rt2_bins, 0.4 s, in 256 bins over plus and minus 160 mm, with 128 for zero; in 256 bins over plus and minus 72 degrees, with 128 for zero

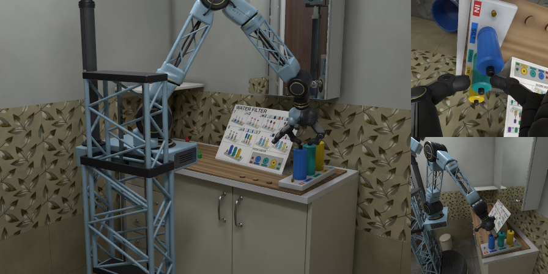R 523 -417 1053, 40 4 -92, -9 100 1, 32, tips 0 -27 158, 30 125 157, 0 28 167, -30 123 159. Base. Camera -1354 -1181 1493, 81 55 -20, 56 -83 0

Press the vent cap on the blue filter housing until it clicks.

0 128 128 128 128 128 128 194 128 128 128 128 128 128 128 126 124 128 128 128 128 128 128
